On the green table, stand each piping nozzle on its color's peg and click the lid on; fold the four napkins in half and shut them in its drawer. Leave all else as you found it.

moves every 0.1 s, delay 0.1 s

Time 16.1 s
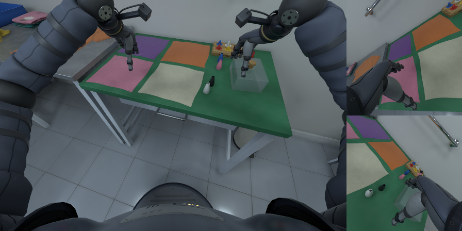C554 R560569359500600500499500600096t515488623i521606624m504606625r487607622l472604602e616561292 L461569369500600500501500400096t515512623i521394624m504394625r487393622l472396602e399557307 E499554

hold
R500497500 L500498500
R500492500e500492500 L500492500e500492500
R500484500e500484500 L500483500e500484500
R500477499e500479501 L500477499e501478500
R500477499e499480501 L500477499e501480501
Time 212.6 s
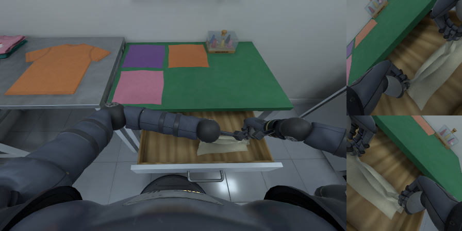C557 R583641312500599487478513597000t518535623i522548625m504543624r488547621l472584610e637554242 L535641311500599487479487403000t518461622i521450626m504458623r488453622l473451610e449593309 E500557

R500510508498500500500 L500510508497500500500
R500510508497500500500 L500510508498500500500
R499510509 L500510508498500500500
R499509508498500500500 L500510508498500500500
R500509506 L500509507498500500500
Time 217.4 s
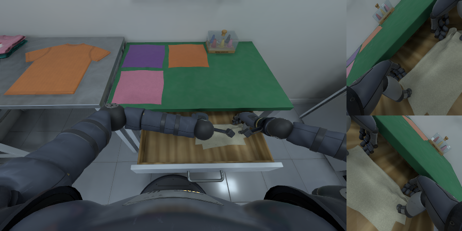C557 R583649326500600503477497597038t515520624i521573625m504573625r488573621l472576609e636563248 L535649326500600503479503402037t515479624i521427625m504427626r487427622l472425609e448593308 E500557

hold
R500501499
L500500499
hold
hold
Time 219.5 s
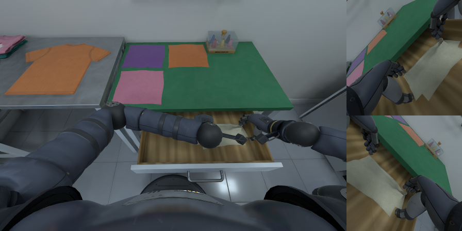C557 R583634313500600503478497597062t515508624i521586625m504585625r488586621l473588610e638547237 L534634313500600503479503402062t515492624i521415625m504415626r487414622l472412609e451594308 E500557

R500497495 L500497495
hold
hold
hold
R500502501 L499502502500499500500
R500505502 L498505503500498500500
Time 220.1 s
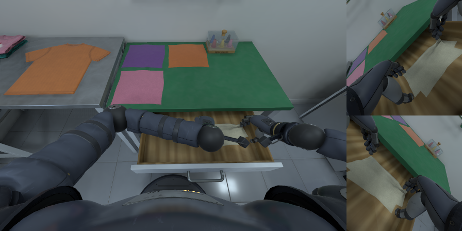C557 R583633311500600503478497597062t515508624i521586625m504585625r488586621l473588610e638547236 L534633311500600503479503402062t515492624i521415625m504415626r487414622l472412609e451594307 E500557

R501508504 L497508505500497500500
R501510505499501501500 L496510506500496500500
R501512506 L495512508499496500500
R501514507 L495514509499495500500
R501515507500501500500 L495515508500494499500
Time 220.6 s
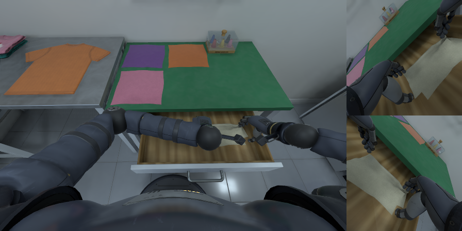C557 R583638314499600502478498598062t515508624i521586625m504585625r488586621l473588610e638551239 L532638315500600502485502401062t515492624i521415625m504415626r487414622l472412609e449597306 E500557

R501515506 L494515508500494500500
R501515505 L495515507500496500500
R501515504 L497516504e497503498
R500514502 L499515502e498502499
R499512500 L499512501
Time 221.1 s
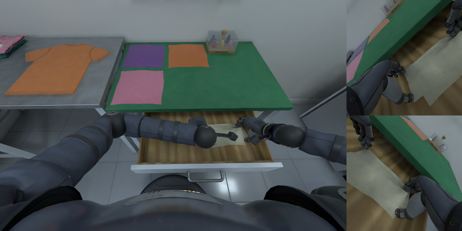C557 R584646317499600502479498598062t515508624i521586625m504585625r488586621l473588610e637557243 L530647318500600502493502400062t515492624i521415625m504415626r487414622l472412609e448599304 E500557

R500509500 L500509500
R500507500 L500506500
hold
hold
hold
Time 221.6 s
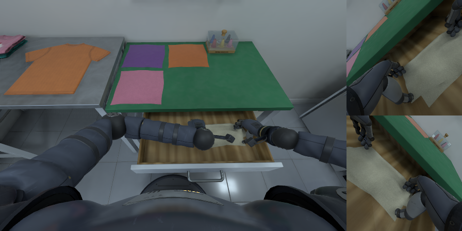C557 R584650317499600502479498598062t515508624i521586625m504585625r488586621l473588610e637559244 L530650318500600502493502400062t515492624i521415625m504415626r487414622l472412609e448600303 E500557

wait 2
R500501500 L500502500
R500502500 L500503500
L500503500
L500504500
R500502500
Rm499501500 L499503499
R500503500t501500501
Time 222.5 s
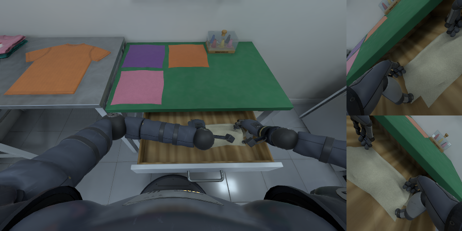C557 R584651317499600502479498598062t514508624i521586625m504585625r488586621l473588610e637559244 L530651318500600502492502400062t514492624i521414625m504415626r487414622l472412609e448601304 E500557

Lt501500501
R501502500
hold
R500502500t501499500
Rt501502500i500495500m501496500r500496500l500498500 Lt501498500i500504500m500504500r500504500l500504500
R500502499t500503500m501495500r500495500l500497500 Li500505500m500505500r500505500l500505500
R501502498i500495500m500495500r500495500l500497499 L499503498i500505500m500505500r500505500l500505500
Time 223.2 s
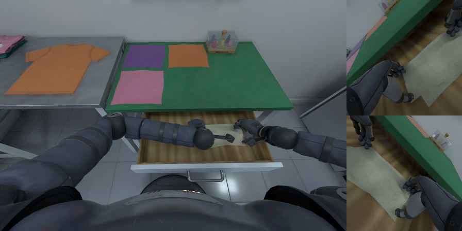C557 R584650317500600502479498598061t515509625i521585625m504585625r488585621l473587610e637559244 L530651318500600501492501400061t514491625i521415625m504416626r487414622l472413609e448601303 E500557

R501502498t501504500i500495500m500495500r500495500l500497499 L499503497t500497500i500505500m500505500r500505500l500505500
R501502498i500495500m500495500r500495500l500496500 Lt500497500i500505500m500506500r500505500l500505500
R501502498t501504500i500495500m500495500r500495500l500494500 L500503498t500496500i500505500m500506500r500505500l500505500
R501502498t500504500i500495500m500495500r500495500l500494500 L500504497t500496500i500505500m500506500r500505500l500505500
R500503498t500505500i500495500m500495500r500495500 Lt501495500i500505500m500506500r500505500l500505500
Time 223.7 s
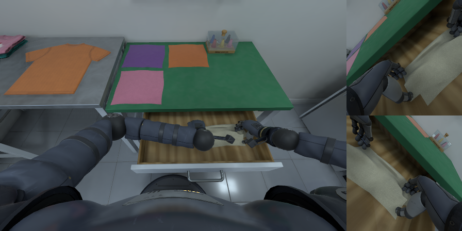C557 R584650316500600502479498598048t515513625i521576625m504576625r488576621l473579609e637558244 L530651317500600501493501400048t514487625i521423625m504426626r487424622l472422609e448601303 E500557

R500503498t500505500i500495500m500495500r500495500l500495500 L499503498t501495500i500505500m500506500r500505500l500505500
R501502498i500496500m500495500r500495500l500495500 L499504498t501495500i500505500m500506500r500506500l500505500
R501502498t501505500i500496500m500495500r500495500l500495500 L499504498t501495500i500505500m500506500r500506500l500505500
R501503498t500505500i500496500m500495500r500495500l500495500 L499503498t501494500i500506500m500506500r500506500l500505500
R500503498500500500500t500505500i500496500m500495500r500495500l500495500 L499503498t501494500i500506500m500506500r500506500l500505500
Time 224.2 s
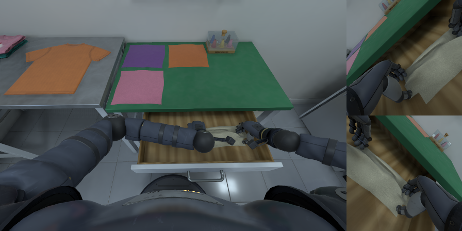C557 R584650315500600502479498598036t515518624i521569625m504569625r488569621l473572609e637558243 L530651316501600502492502400036t514483625i521428626m504434626r487431622l472430609e448601303 E500557

R500503499t500505500i500495500m500495500r500495500l500495500 L499504498t501494500i500506500m500506500r500506500l500505500
R501502499t501506500i500495500m500495500r500495500l500495500 Lt500494500i500506500m500506500r500506500l500505500
R501502498t501506500i500495500m500495500r500495500l500495500 L499504498t500494500i500506500m500506500r500506500l500505500
R501503499t501506500i500495500m500495500r500495500l500495500 L499503498t500493500i500506500m500506500r500506500l500505500
R501503499t501506500i500495500m500495500r500495500l500495500 L499503498t501493500i500507500m500506500r500506500l500505500
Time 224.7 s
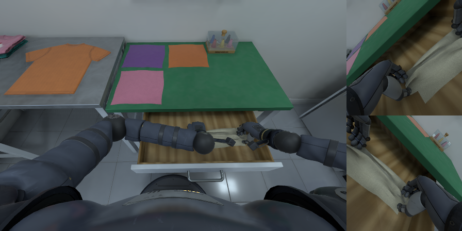C557 R584650314500600501479499598023t514523625i521562625m504562625r488561621l472564609e637557243 L530650315501600502493502400021t514476625i521436626m504443626r487441622l472437609e448602303 E500557

R501503498t501507500i500495500m500495500r500495500l500495500 L499504498t500493499i500507499m500506499r500506500l500506500
R501502498t501507500i500495500m500495500r500495500l500495500 L500504497t500493499i500507499m500506499r500506500l500506500
Rt501507500i500494500m500495500r500495500l500495500 L500504497t500494500i500507500r500506499l501506500
R501503499t500507500i500494500m500495500r500495500l500495500 L499503497m500503500r500505499l501506500
R501503498t500508499i500494499m500495499r500495500l501495500 L499504497t500496500i500506499
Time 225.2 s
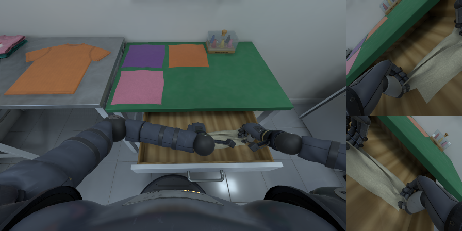C557 R585650313500600501479498598010t515530625i521555626m504554626r488553622l472556609e637556242 L530650314501600502493503400002t515466624i521445626m504452625r487450622l472446609e448602302 E500557

R501503498t500509499i500493498m500494499r500495500l501495500 L499504497t500494500i500507498l500503500
R501503498t500508500m500495500l500496500 L499504497t500494500
Rt501509497m500499499l500497500 Lt500493499i499502499
Rt503526489i498486494m501493496 Lt500490496i498508497m500503498
R501503500t505540479i497477489m501488493 Lt502475489i497516493m501507496
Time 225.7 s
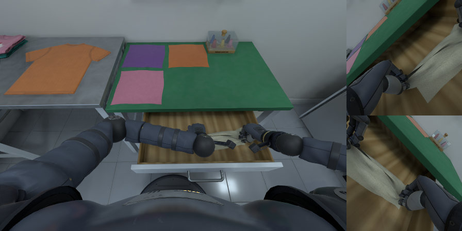C557 R585650312500600502479498598000t515535626i521551626m504550626r488547622l472549609e638556242 L530650313501600502493502400000t515462625i522448626m504453626r487453621l472451610e448602302 E500557

Rt506543476i498474487m501487493 Lt505461479i497523489m501510494
Lt507457476i498525488m502511494
Lt507458476
Lm500508495
hold
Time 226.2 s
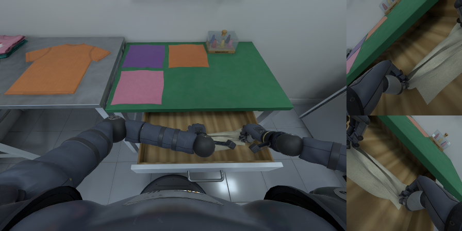C557 R585650311500600502479498598000t515538624i521550626m504549626r488547622l472549609e638556241 L530650313501600502492502400000t514459624i522450626m505460622r487453621l472451610e448603302 E500557

Lt506461477i496525487
hold
hold
hold
hold
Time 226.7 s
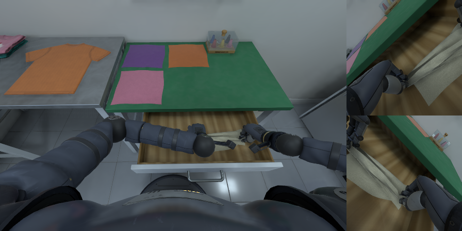C557 R585650311500600502479498598000t514539624i521550625m504549625r488547622l472549609e638556241 L530651313501600502492502400000t515458624i522449626m505460622r487453621l472451610e448602302 E500557

R500500501 L499501500
R500497501 L499498500
R500494501 L500495501
R500491501 L500492501500501500500
R500490501 L500490500
R500490501 L499490500499501500500
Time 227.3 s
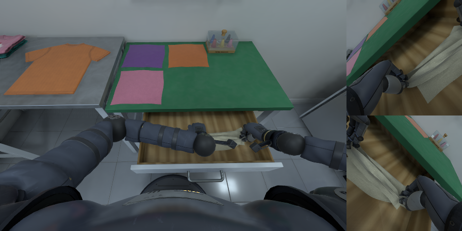C557 R585647312500600502479498598000t514539624i521550625m504549625r488547622l472549609e638554240 L530648313500600502492502400000t515457624i522449626m505459622r487453621l472451610e448601303 E500557

R500490501499500500500 L500490501
R499490502 L500490501
R499490502 L500489500500501500500
R500490501 L500490500
R500491500 L500490501
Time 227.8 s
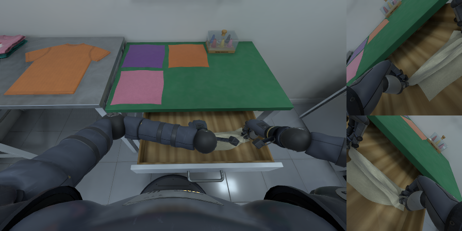C557 R585642312500600501479499598000t514539624i521550625m504549626r488547622l472549609e638551239 L530642313500600501490501400000t515457624i522449626m505459622r487453621l472451610e448600304 E500557

R499491501 L500490501500501500500
R499491502 L500490501e501493505
R500491501499500500500 L500491501
R500493501 L500493500499500500500
R499495501 L500496500
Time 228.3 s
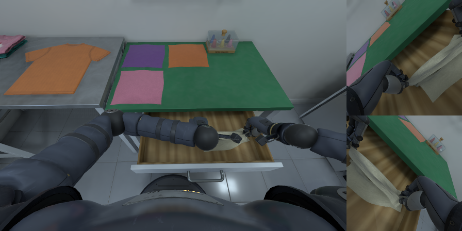C557 R584637313500600500479500598000t514539624i521550625m504549626r488547622l472549609e638549238 L530637313500600501489501401000t515457624i522449626m505459622r487453621l472451610e448597306 E500557

L500498500
hold
hold
hold
R500497500499500500500 L500497500499501500500
R500494500498501499500 L499494500498501500500
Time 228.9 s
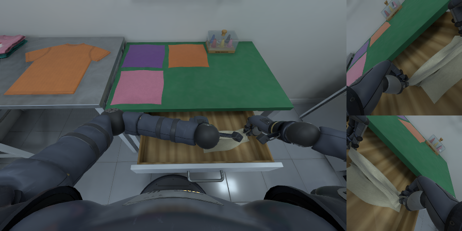C557 R584636313500600500479500598000t514539624i521550625m504549626r488547622l472549609e638549238 L530636313500600500489500401000t515457624i522449626m505459622r487453621l472451610e448597306 E500557

R500491500496501499500 L499491500496501500500
R499489499495500500500 L499489499495501500500
R499486500494500500500 L499486499494501500500
R499483500493501500500 L499484499493501500500
R498481499491501500500 L499482499491501499500e499487508
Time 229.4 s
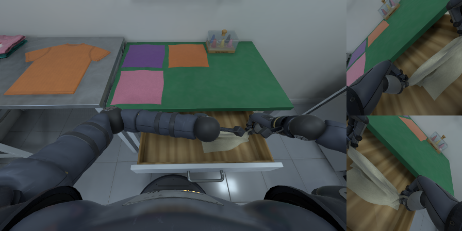C557 R584631313500600492480508598000t514539624i521550625m503550626r488547622l472549609e638548237 L530631313500600492487492401000t515457624i522449626m505459622r487453621l472451610e448596307 E500557

R498479500490501499500 L499480499490501499500e498478513
R498479500490501500500 L499478500490501500500e498476513
R499479499491501500500 L499478500491502500500e499477512
R499478499491500500500 L499478499492501500500e497476512
R498478499492500500500 L499478498492501500500e498475511
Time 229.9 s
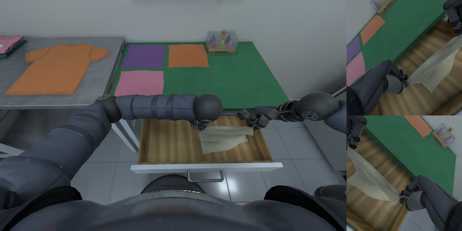C557 R583620312500597475482524595000t514540624i521550626m503550626r488547622l472549609e638549239 L529620312500597475484475404000t515456623i522448626m505459622r487453621l472451610e447585313 E500557

R499478499493500500500 L499478499493501500500e499476509
R499478498494500499500 L499478499494500500500e498475509
R499478498495500499500 L499478498494500500500e498474508
R499478498495500500500 L498478498495500500500e497473507
R499478499495500500500 L499479499496500499500e497473506
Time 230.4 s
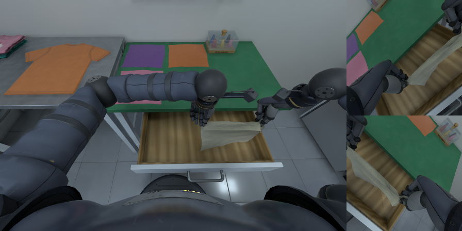C557 R583607310501593463482536592000t514540624i521550626m503550626r488547622l472549609e637551243 L529607310500593463484463408000t515455623i523447626m505458623r487453621l472451610e446571318 E500557

R498480499495500500500 L499479499496500500500e498473505
R499482499496500500500 L499481499495500500500e497474504
R499484499496500500500 L499484499496500500500e497476503
R499486498 L499487499497500500500e497480502
R499489499498500500500 L499489499498500500500e499484501
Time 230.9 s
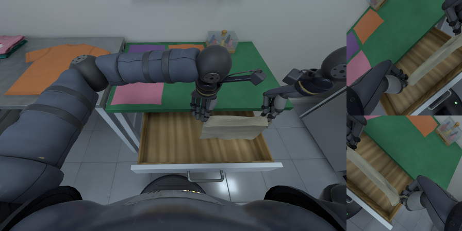C557 R582597309500590456482544588000t514540624i521550626m503550626r488547622l472549609e637554248 L528597309500590456484456412000t515454623i523447626m505458623r487453621l472451610e445557320 E500557

R499492500498500500500 L499492499498500500500e497487501
R500495500498500500500e499501505 L499494500e498490500
R500497500 Le500494500
L500499500
hold
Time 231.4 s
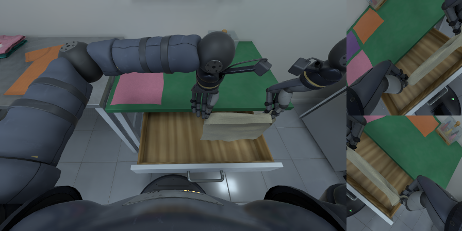C557 R582593309500588453482546587000t514540624i521550626m503550626r488547622l472549609e637554250 L528593309500588453484454413000t515454623i523447626m505458623r487453621l472451610e444551321 E500557

hold
hold
hold
hold
hold
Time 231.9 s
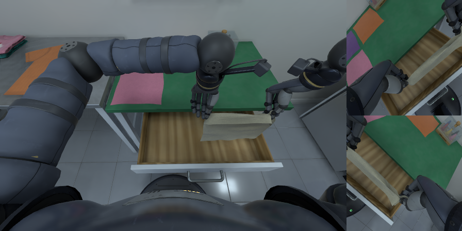C557 R582593309500588453482546587000t514540624i521550626m503550626r488547622l472549609e637554250 L528593309500588453484454413000t515454623i523447626m505458623r487453621l472451610e444551321 E500557

hold
hold
hold
hold
hold
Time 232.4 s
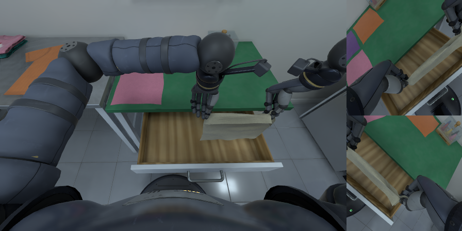C557 R582593309500588453482546587000t514540624i521550626m503550626r488547622l472549609e637554250 L528593309500588453484454413000t515454623i523447626m505458623r487453621l472451610e444551321 E500557

hold
hold
hold
hold
hold
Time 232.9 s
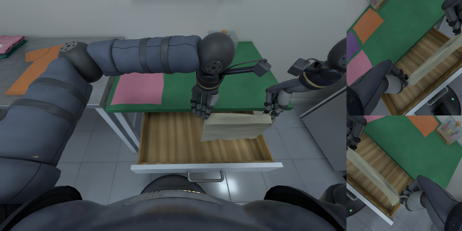C557 R582593309500588453482546587000t514540624i521550626m503550626r488547622l472549609e637554250 L528593309500588453484454413000t515454623i523447627m505458623r487453621l472451610e444551321 E500557

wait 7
R500501498 L500501498
R500503496 L500502496
R500505495 L500503495
R500507494 L499504494
R500508492501500500500 L499505492501500500500
R499509491 L499505491
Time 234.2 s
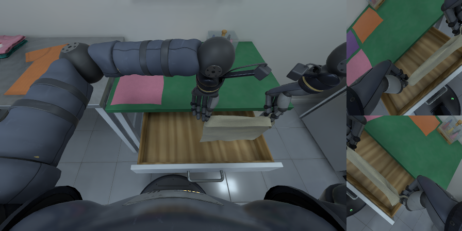C557 R582595307500588453482546587000t514540624i521550626m503550626r488547622l472549609e637553247 L528594307500588453484454413000t515454623i523447627m505458623r487453621l472451610e444551321 E500557

R499510490501500500500 L500505490501500500500
R500510490501500500500 L500506490
R500510491 L500506490501500500500
R500510491501500500500 L500506491
R500511492502500500500 L500507492501500500500
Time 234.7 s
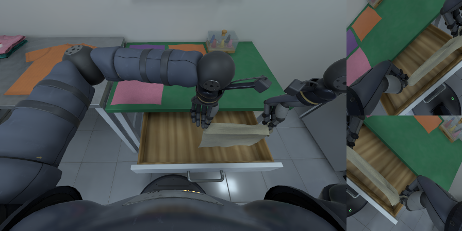C557 R582600302501589455482545588000t514540624i521550626m503550626r488547622l472549609e638549241 L528597302500589455484456412000t515453623i523447627m505458623r487453621l472451610e445553321 E500557

R499512494502500500500 L499508494502500500500
R500512498502501500500 L499510498503500500500
R500512503503500500500 L500510503503500500500
R500512506504500500500 L500511506503500500500
R500512507503500500500 L499511507503500500500
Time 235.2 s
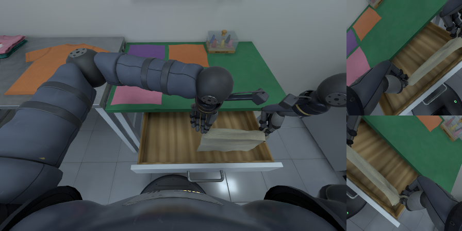C557 R582607300501591459482541590000t514540624i521550626m503550626r488547622l472549609e638546237 L528602300500591459484459410000t515453622i523447627m505458623r487453621l472451610e446555321 E500557

R499511508503500500500 L499510508503500500500
R499511508503500500500 L499510509503500500500
R500511508503500500500 L500511508502500500500
R500511508503500500500 L500511508502500500500
R500510508503500500500 L499511508504500500500
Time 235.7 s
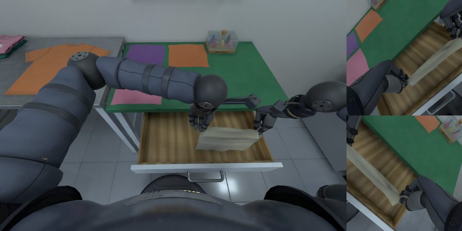C557 R581614305500593464482535592000t514540624i521550626m503550626r488547622l472549609e638549240 L527609305500593464484464408000t515453622i523447627m505458623r487453621l472451610e445557320 E500557

R500510508504500500500 L499510508505500500500t506467479
R500510508506500500500 L500510508506500500500
R500510508507500500500 L500510508507500500500
R500510508507500500500 L500510508506500500500
R500511508506501500500 L500510508505500500500
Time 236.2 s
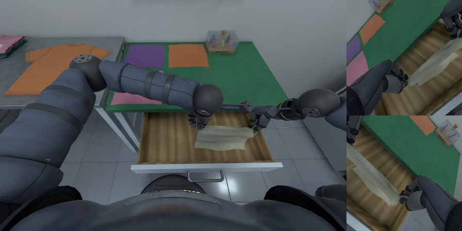C557 R581620310500596473482526595000t514540624i521550626m503550626r488547622l472549609e638550240 L527615310500596474483474405000t515453622i523447627m505458623r487453621l472451610e445559320 E500557

R500511508505501500500 L499511508505500500500
R500510508504500500500 L499511508505500500500e500500500
R500510508504500500500 L499510508504499500500
R500510508505500500500 L500510509505499500500
R500510509505500500500 L500511508505500500500
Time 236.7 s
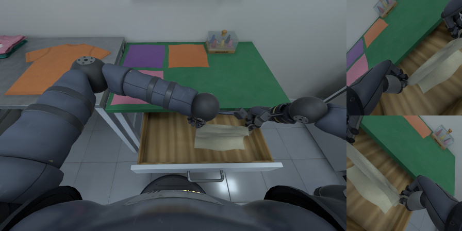C557 R581625315500598481483519597000t514540624i521550626m503550626r488547622l472549609e638552242 L527620314500598481484481403000t515453622i523447627m505458623r487453621l472451610e445560320 E500557

R500510509505500500500 L500510508504500500500
R500511508505500500500 L500510508504500500500
R499511508505500500500 L499510508505500500500
R499510508505500500500 L499511508505500500500
R500510508505500500500 L500511508505500500500
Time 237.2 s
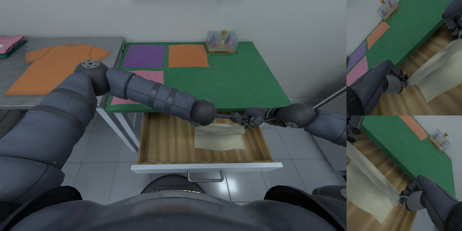C557 R581632320500600491482509598000t514540624i521550625m503549626r488547622l472549609e637556244 L527627320500600491484491402000t515453622i523447627m505458623r487453621l472451610e446563320 E500557

R500510508504500500500 L500511508505500500500
R500510508504500500500 L500510508504500500500
R500510508505500500500 L499510508504500500500
R500510507505500501500 L499509508504500500500
R500508506504500500500 L499508506504500500500e502500500
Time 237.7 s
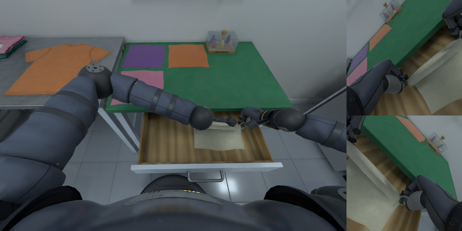C557 R581637325500600498482502598000t514540624i521550625m504549626r488547622l472549609e637560246 L527632324500600498484498401000t515453622i523447627m505458623r487453621l472451610e446565319 E500557

R500506506503500500500 L500507505503500500500
R500505504502500500500 L500504504502500499500
R500503502502500500500 L499503503502500500500
R499501501 L499502501501500500500
L500500500
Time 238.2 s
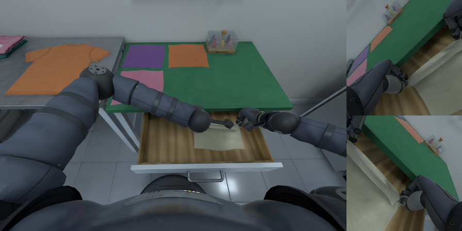C557 R581641327500600504482496598000t514540624i521550625m504549626r488547622l472549609e636562247 L527635327500600504484503401000t515453622i523447627m505458623r487453621l472451610e447566319 E500557

hold
hold
R500501499 L500502498
R500502497 L500504495
R500503495499500500500 L500505492
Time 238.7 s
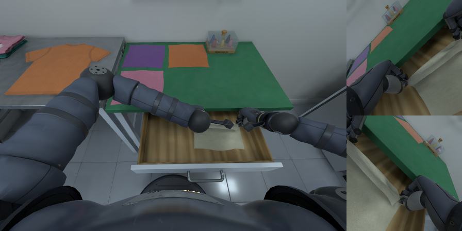C557 R581641327500600504482496598000t514540624i521550625m504549626r488547622l472549609e636562247 L527636327500600503484503401000t515453622i523447627m505458623r487453621l472451610e447566319 E500557

R500504494 L500507490499500500500
R500505493499500500500 L500509489
R500506493 L500510489499500500500
R500507493499500500500 L500511490499500500500
R500507493498500500500 L500512491499500500500
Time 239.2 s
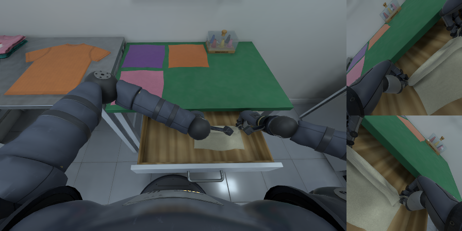C557 R581643324500600502482498598000t514540624i521550625m504549626r488547622l472549609e636562246 L527640322500600502484502401000t515453622i523447627m505458623r487453621l472451610e448569318 E500557

R500506495 L500512493
R500506496 L500510494499500500500e503504499
R500505497 L500508496
R500503497 L500505497
hold
